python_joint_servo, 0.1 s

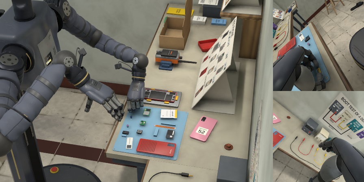R joints 72 72 -42 134 75 -96 54, 429 -281 366, 0 0 -100, 100 0 0, 96, tips 15 -12 123, 21 106 124, 4 106 125, -13 107 122, -28 104 102. L joints 15 40 -32 103 73 -73 -62, 403 166 3, 1 0 -100, 1 100 0, 9, tips 17 -29 107, 18 -64 108, 6 -43 74, -10 -40 66, -22 -39 60. Torso joints 747. Base. Camera 841 -1369 1339, -21 76 -61, 97 23 -4
right.servo_j([1.254, 1.259, -0.741, 2.331, 1.312, -1.669, 0.944])
right.gripper.move(0.096)
right.move_thumb(0.015, -0.012, 0.123)
right.move_index(0.021, 0.106, 0.124)
right.move_middle(0.004, 0.106, 0.125)
right.move_ring(-0.013, 0.107, 0.122)
right.move_little(-0.028, 0.104, 0.102)
left.servo_j([0.254, 0.699, -0.567, 1.799, 1.281, -1.281, -1.079])
left.gripper.move(0.009)
left.move_thumb(0.017, -0.029, 0.107)
left.move_index(0.018, -0.064, 0.108)
left.move_middle(0.006, -0.043, 0.074)
left.move_ring(-0.010, -0.040, 0.066)
left.move_little(-0.022, -0.039, 0.060)
torso.move(0.747)
base.move(0.000, 0.000, 0.000)

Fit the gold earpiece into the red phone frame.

right.servo_j([1.254, 1.260, -0.741, 2.332, 1.313, -1.669, 0.945])
left.servo_j([0.250, 0.696, -0.570, 1.788, 1.278, -1.273, -1.089])
left.move_index(0.017, -0.064, 0.108)
left.move_middle(0.006, -0.043, 0.075)
left.move_ring(-0.010, -0.041, 0.066)
left.move_little(-0.021, -0.039, 0.060)
